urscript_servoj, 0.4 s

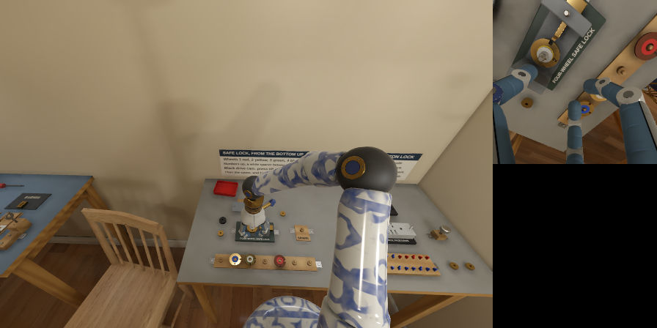R joints 19 43 50 114 -48 46 -127, 459 145 100, 1 0 -100, -99 -12 -1, 50, tips 0 -58 147, 18 10 147, -18 10 146. Torso joints 570. Base. Camera 26 154 805, 77 3 -64, 4 -100 0
servoj([0.3305, 0.7591, 0.8749, 1.9815, -0.8389, 0.8010, -2.2188])
rq_move(165)
set_thumb([0.000, -0.058, 0.147])
set_index([0.018, 0.010, 0.147])
set_middle([-0.018, 0.010, 0.146])
set_torso([0.570])
set_base([0.000, 0.000, 0.0000])

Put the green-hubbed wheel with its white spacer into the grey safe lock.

servoj([0.3169, 0.6385, 0.8815, 2.2281, -0.8603, 0.6604, -2.0609])
rq_move(166)
set_index([0.017, 0.010, 0.147])
set_base([0.000, 0.000, -0.0003])
